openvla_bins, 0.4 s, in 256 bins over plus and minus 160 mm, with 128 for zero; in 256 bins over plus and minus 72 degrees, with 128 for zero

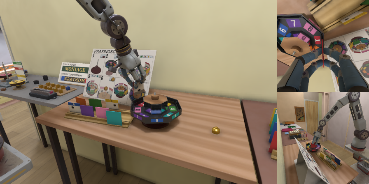R -4 -40 709, 32 74 60, -68 -26 68, 0, tips 19 -7 146, 18 7 146, -18 8 146, -18 -6 146. Base. Camera 380, -5 -93 -37

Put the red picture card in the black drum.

129 150 138 128 128 128 0 128 126 129 128 130 129 128 130 129 128 126 130 128 128 128
